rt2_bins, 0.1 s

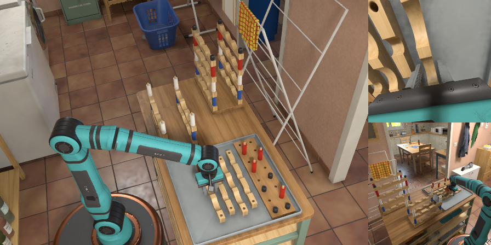R 561 -3 864, 0 0 -100, -95 -32 0, 39. Base. Camera 610 -987 2300, -9 70 -71, 100 4 -8

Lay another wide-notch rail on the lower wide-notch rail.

0 128 128 128 128 128 128 255 128 128 128
